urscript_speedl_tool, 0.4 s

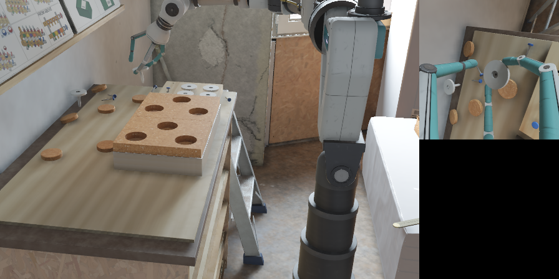R -255 566 1824, -50 81 30, 73 58 -35, 57, tips 0 -33 198, 32 16 199, -32 16 199. Base. Camera 690, 1 43 90, 100 -1 0

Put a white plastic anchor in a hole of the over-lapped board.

speedl(in_tool([-0.144, 0.142, -0.174, -0.06, -0.68, -0.82]), a=5)
rq_move(194)
set_thumb([0.000, 0.000, 0.000])
set_index([0.000, 0.000, 0.000])
set_middle([0.000, 0.000, 0.000])
set_base([0.000, 0.000, 0.000])
